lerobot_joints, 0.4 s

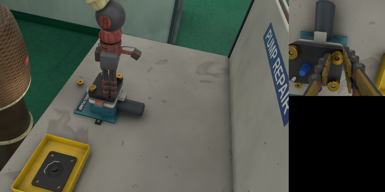R joints 25 24 36 87 0 33 166, 543 -241 150, 0 0 -100, -20 -98 0, 25. Torso joints 365. Camera 524 -852 737, 16 69 -71, 99 -13 10
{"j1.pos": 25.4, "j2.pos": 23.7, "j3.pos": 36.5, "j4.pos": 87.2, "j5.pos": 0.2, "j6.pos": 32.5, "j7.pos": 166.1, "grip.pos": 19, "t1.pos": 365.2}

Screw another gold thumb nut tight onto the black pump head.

{"j1.pos": 25.4, "j2.pos": 23.7, "j3.pos": 36.5, "j4.pos": 87.2, "j5.pos": 0.2, "j6.pos": 32.6, "j7.pos": 166.9, "grip.pos": 30, "t1.pos": 365.2}
